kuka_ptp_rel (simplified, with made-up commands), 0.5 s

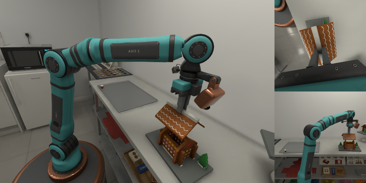R joints 69 9 75 0 96 42, 306 -633 217, 1 0 -100, 94 -35 0, 13. Camera -132 -738 473, 73 54 -42, 62 -79 5

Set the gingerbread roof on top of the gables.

PTP_REL {A1 0.50, A2 0.31, A3 0.82, A4 0.25, A5 -0.77, A6 0.97}
GRIP(0.0)
